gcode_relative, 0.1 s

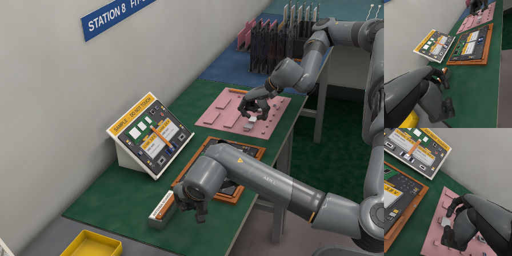R 471 -97 58, 0 0 -100, 96 -27 0, 9, tips 17 28 108, 25 64 109, 6 44 75, -13 40 66. L 501 428 76, 0 -1 -100, -70 71 -1, 9, tips 17 -28 107, 26 -64 109, 6 -44 74, -13 -40 66. Base. Camera 184 1219 869, 31 -79 -53, -94 -34 -5

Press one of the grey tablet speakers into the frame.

T1 G91 G1 X1.2 Y-28.1 Z0.0 A0.0 B0.0 C0.0 S9.1
T2 G91 G1 X0.0 Y0.0 Z0.0 A0.0 B0.0 C0.0 S9.7
